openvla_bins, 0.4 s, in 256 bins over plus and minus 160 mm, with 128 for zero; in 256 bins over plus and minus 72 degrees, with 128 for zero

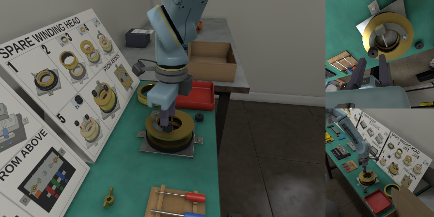R 18 8 503, 0 83 56, 39 -51 76, 31. Camera 1171, -1 -83 -56

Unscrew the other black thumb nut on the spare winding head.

126 147 137 128 130 129 1
